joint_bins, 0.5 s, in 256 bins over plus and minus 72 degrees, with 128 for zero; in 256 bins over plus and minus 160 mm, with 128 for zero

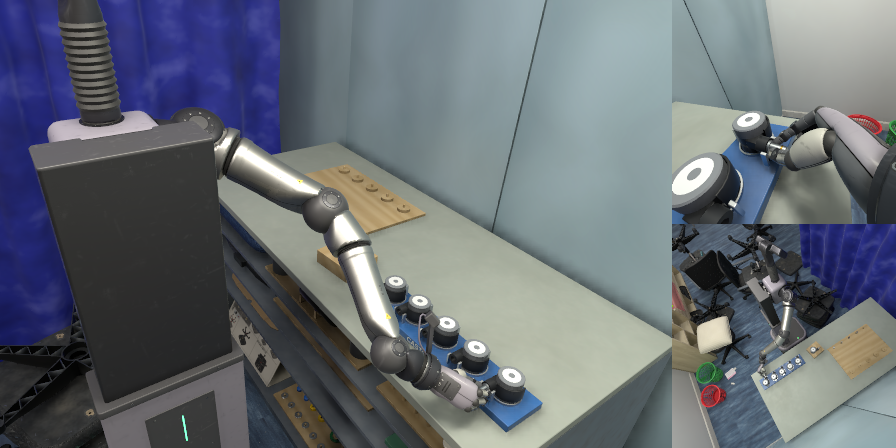R joints 121 134 -87 55 -5 50 135, -456 -473 47, 0 -82 -57, -100 0 0, 1, tips 12 28 104, 14 47 106, 5 37 56, -9 35 49. Torso joints 800. Base. Camera -814 129 763, 70 -50 -51, -56 -83 4

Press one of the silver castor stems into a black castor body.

128 129 128 130 128 131 127 1 128 128 128 128 129 128 128 128 128 128 128 128 128 128 128 128
